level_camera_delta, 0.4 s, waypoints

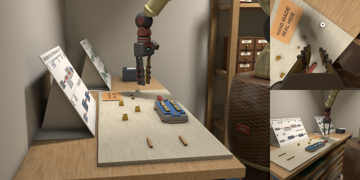R 43 267 1376, 1 100 -1, 75 0 66, 30. Base. Camera 1197, 0 22 97, 100 1 0

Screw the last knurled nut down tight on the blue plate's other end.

R469514582501429500500 B500500500
